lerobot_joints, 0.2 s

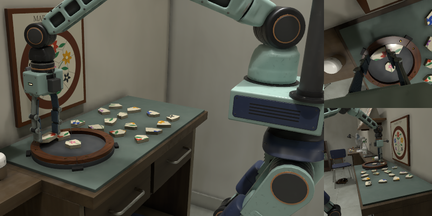R joints -32 63 -12 64 14 54 21, 606 272 68, 0 0 -100, -5 -100 0, 59. Torso joints 368. Base. Camera -116 1009 468, 41 -86 -31, -90 -44 4
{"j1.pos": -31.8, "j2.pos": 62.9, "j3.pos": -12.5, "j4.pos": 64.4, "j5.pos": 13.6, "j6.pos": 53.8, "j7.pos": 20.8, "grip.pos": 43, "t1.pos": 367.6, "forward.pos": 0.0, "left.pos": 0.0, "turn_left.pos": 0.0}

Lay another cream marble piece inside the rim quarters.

{"j1.pos": -31.7, "j2.pos": 63.3, "j3.pos": -12.4, "j4.pos": 64.4, "j5.pos": 13.7, "j6.pos": 53.4, "j7.pos": 20.9, "grip.pos": 39, "t1.pos": 367.6, "forward.pos": 0.0, "left.pos": 0.0, "turn_left.pos": 0.0}
